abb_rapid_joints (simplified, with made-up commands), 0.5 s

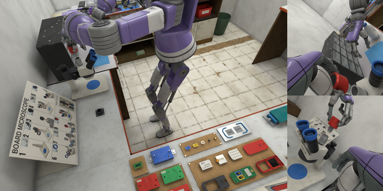R joints 60 79 -73 120 41 -16 31, 439 -222 972, 28 19 -94, 77 54 34, 53, tips 15 13 125, 24 80 126, 6 81 125, -10 40 66. L joints 110 29 -101 103 72 -35 6, 504 -60 1089, 32 -7 -95, -26 95 -16, 39, tips 16 -18 125, 24 -72 125, 6 -74 125, -10 -43 56. Torso joints 509. Base. Camera 317 830 1584, -13 -63 -77, -95 29 -8
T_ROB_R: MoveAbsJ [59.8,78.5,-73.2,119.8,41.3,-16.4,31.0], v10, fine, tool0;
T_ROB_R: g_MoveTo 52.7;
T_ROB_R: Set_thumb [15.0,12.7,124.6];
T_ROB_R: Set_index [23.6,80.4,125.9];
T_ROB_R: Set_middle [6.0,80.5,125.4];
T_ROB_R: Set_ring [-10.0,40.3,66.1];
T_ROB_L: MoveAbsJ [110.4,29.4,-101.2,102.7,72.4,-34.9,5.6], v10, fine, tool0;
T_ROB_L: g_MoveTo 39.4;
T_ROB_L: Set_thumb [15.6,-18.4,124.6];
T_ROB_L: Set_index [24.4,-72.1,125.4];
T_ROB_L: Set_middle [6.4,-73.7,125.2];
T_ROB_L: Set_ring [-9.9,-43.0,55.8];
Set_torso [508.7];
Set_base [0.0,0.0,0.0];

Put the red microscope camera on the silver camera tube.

T_ROB_R: MoveAbsJ [59.8,78.5,-73.3,119.8,41.5,-16.4,30.9], v10, fine, tool0;
T_ROB_R: g_MoveTo 53.1;
T_ROB_R: Set_thumb [14.9,12.9,124.7];
T_ROB_R: Set_index [23.6,81.0,125.8];
T_ROB_R: Set_middle [6.0,80.6,125.4];
T_ROB_R: Set_ring [-10.0,39.7,65.3];
T_ROB_L: MoveAbsJ [108.5,29.5,-101.4,102.6,69.8,-33.6,6.6], v30, fine, tool0;
T_ROB_L: g_MoveTo 24.7;
T_ROB_L: Set_thumb [17.2,-40.7,119.5];
T_ROB_L: Set_index [23.0,-61.3,123.3];
T_ROB_L: Set_middle [6.3,-62.8,122.3];
T_ROB_L: Set_ring [-9.9,-43.1,55.7];
Set_base [0.1,0.0,0.0];
